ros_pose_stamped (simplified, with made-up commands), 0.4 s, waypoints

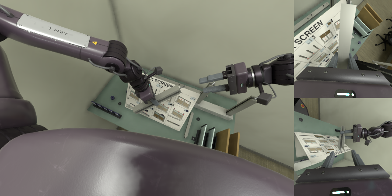R 405 -160 413, 0 82 -58, 0 58 82, 55. L 372 18 287, 0 -50 -87, -91 -36 21, 30. Base. Camera 120 11 771, 47 9 -88, 19 -98 0
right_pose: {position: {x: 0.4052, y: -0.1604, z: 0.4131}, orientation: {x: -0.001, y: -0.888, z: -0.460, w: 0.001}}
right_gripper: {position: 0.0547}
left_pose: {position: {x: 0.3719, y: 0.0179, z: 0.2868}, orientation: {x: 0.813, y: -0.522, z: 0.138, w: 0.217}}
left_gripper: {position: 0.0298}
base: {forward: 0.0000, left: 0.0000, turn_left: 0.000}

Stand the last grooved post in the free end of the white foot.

right_pose: {position: {x: 0.4047, y: -0.1603, z: 0.4132}, orientation: {x: -0.001, y: -0.888, z: -0.460, w: 0.001}}
left_pose: {position: {x: 0.3993, y: 0.0005, z: 0.2996}, orientation: {x: 0.697, y: -0.652, z: 0.204, w: 0.216}}
left_gripper: {position: 0.0000}
base: {forward: 0.0001, left: -0.0001, turn_left: 0.000}
